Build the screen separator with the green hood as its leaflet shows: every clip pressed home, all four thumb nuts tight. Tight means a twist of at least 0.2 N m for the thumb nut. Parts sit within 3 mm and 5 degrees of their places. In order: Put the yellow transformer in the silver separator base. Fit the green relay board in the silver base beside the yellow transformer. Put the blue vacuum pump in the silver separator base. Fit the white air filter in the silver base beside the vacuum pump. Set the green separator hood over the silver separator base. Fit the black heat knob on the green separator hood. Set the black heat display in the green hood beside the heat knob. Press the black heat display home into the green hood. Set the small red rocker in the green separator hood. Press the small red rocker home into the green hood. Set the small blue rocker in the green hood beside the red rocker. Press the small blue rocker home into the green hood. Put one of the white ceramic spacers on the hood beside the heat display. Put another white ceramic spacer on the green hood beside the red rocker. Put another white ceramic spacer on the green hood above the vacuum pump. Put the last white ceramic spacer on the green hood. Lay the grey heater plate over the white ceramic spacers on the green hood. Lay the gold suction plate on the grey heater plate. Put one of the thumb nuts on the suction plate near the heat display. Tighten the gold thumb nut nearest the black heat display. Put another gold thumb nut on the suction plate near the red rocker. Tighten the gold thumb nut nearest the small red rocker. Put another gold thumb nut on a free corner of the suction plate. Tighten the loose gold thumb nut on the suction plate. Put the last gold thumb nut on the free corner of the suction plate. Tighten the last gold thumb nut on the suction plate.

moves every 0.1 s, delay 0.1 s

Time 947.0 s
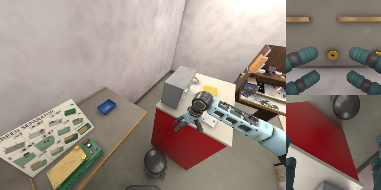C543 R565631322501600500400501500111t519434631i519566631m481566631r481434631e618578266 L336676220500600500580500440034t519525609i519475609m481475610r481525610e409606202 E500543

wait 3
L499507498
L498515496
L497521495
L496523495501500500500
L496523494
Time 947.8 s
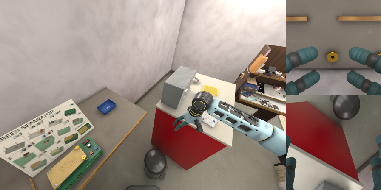C543 R565631322501600500400501500111t519434631i519566631m481566631r481434631e618578266 L336681219501600500580500440034t519525609i519475609m481475610r481525610e408606205 E500543

L496523494
L497523494501500500500
L497523495
L498521497
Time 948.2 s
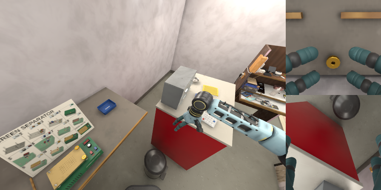C543 R565631322501600500400501500111t519434631i519566631m481566631r481434631e618578266 L334689217501600502580500440034t519525609i519475609m481475610r481525610e404606209 E500543

L499516498500500500500
L500510499
hold
hold
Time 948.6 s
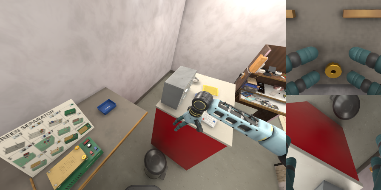C543 R565631322501600500400501500111t519434631i519566631m481566631r481434631e618578266 L334694217502600502580500440034t519525609i519475609m481475610r481525610e402605212 E500543

hold
hold
L501500500
L500502500
L500503500
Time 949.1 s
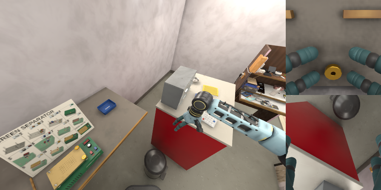C543 R565631322501600500400501500111t519434631i519566631m481566631r481434631e618578266 L334695217501600502580500440034t519525609i519475609m481475610r481525610e402605212 E500543

L500504500
L500503500
L500503499
L500503499
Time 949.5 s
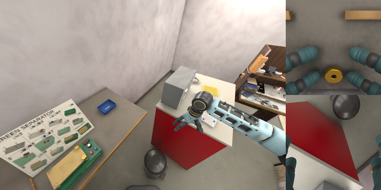C543 R565631322501600500400501500111t519434631i519566631m481566631r481434631e618578266 L334696217501600502580500440034t519525609i519475609m481475610r481525610e401605214 E500543

L501503499
L501503499
L501499499
hold
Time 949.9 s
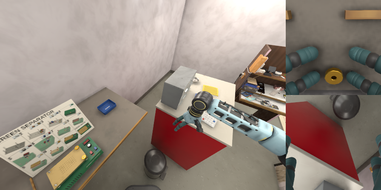C543 R565631322501600500400501500111t519434631i519566631m481566631r481434631e617578266 L333697217501600502580500440034t519525609i519475609m481475609r481525609e400605214 E500543

hold
hold
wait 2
Lt500493500i500507500m500507500r500493500
L501500500t500488500i500512500m500511500r500489500
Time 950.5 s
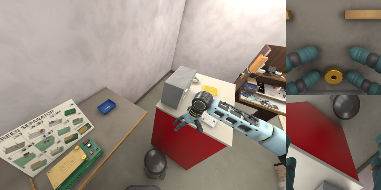C543 R565631322501600500400501500111t519434631i519566631m481566631r481434631e618578266 L334696217501600502580500440033t519525609i519475609m481475610r481525610e401605214 E500543

Lm500511500r500489500
Lt500498499i500503499m500504498r500496498
Lt500501498i500501498m500503497r500496497
Li500500498r500496496
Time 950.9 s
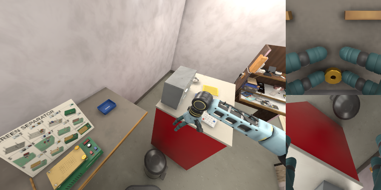C543 R565631322501600500400501500111t519434631i519566631m481566631r481434631e618578266 L334696217501600502580500440013t519514609i519485609m481482611r481518611e401605214 E500543

Lm500504497
hold
Lr500497498
hold
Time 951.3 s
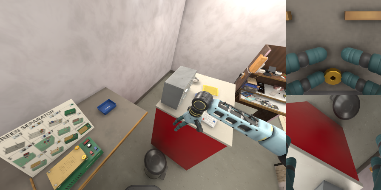C543 R565631322501600500400501500111t519434631i519566631m481566631r481434631e618578266 L334697217501600502580500440015t519516608i519485607m481482609r481518609e401605214 E500543

hold
hold
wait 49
L500496499
L500492499
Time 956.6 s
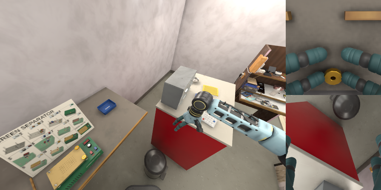C543 R565631322501600500400501500111t519434631i519566631m481566631r481434631e618578266 L334697217501600502580500440015t519516608i519485607m481482609r481518609e401605214 E500543

L501489499
L501487500
L502484501
L503479502
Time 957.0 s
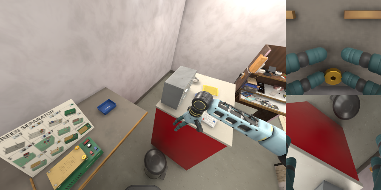C543 R565631322501600500400501500111t519434631i519566631m481566631r481434631e618578266 L334694217501600502580500440015t519516608i519485607m481482609r481518609e402605212 E500543

L505473505
L508467509
L512461514
L517457519
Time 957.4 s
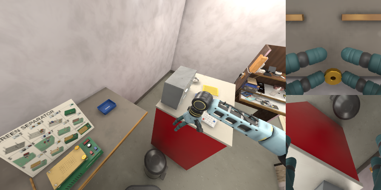C543 R565631322501600500400501500111t519434631i519566631m481566631r481434631e618578266 L335685220501600502580500440015t519516608i519485607m481482609r481518609e408606205 E500543

L521456525
L524460528
L519472523
hold
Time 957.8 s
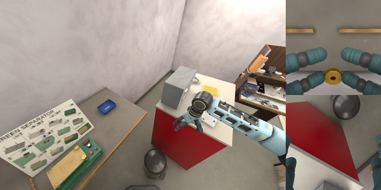C543 R565631322501600500400501500111t519434631i519566631m481566631r481434631e617578266 L341671228500600502580501440015t519516608i519485607m481482609r481518609e413607201 E500543

hold
hold
hold
L500499499
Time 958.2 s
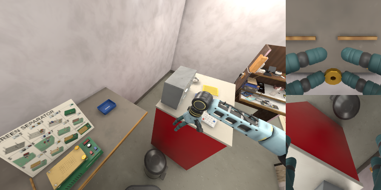C543 R565631322501600500400501500111t519434631i519566631m481566631r481434631e618578266 L343669230501600502580500440015t519516608i519485607m481482609r481518609e414607200 E500543

hold
hold
hold
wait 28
L504498507500492500500
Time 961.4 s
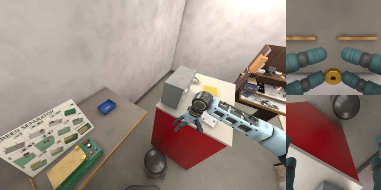C543 R565631322501600500400501500111t519434631i519566631m481566631r481434631e618578266 L343669230501600502580500440015t519516608i519485607m481482609r481518609e414607201 E500543

L508497515500485500500
L511495521500479500500
L512494524500477500500
L512494524500477500500
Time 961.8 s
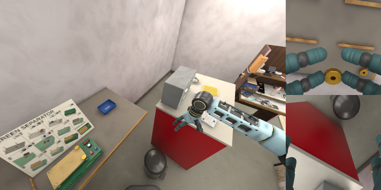C543 R565631322501600500400501500111t519434631i519566631m481566631r481434631e618578266 L346668234501600502589500454015t519516608i519485607m481482609r481518609e415609202 E500543

L512494525500477500500
L512494524500476500500
L512494523500476500500
L513494522500476500500
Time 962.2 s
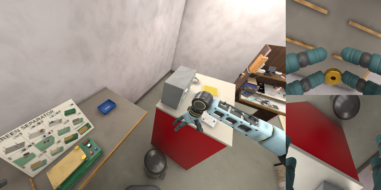C543 R565631322501600500400501500111t519434631i519566631m481566631r481434631e618578266 L350666243500600502598500482015t519516608i519485607m481482609r481518609e418613208 E500543

L513494522500477500500
L511496519500477500500
L509498516500477500500
L507499514500478500500
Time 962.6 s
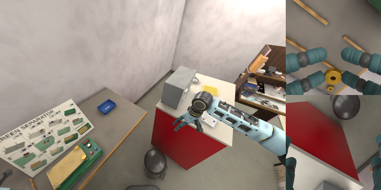C543 R565631322501600500400501500111t519434631i519566631m481566631r481434631e617578266 L353664250500600502600500508015t519516608i519485607m481482609r481518609e421617213 E500543

L506499513500478500500
L506499512500478500500
L507499512500478500500
L507500512500478500500
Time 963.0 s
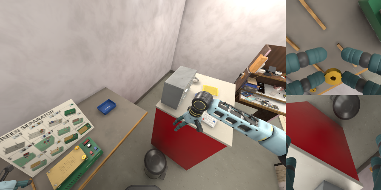C543 R565631322501600500400501500111t519434631i519566631m481566631r481434631e618578266 L356664254499600501595500533015t519516608i519485607m481482609r481518609e423619219 E500543

L506500512500478500500
L506500512500478500500
L506499512500478500500
L507499512500478500500
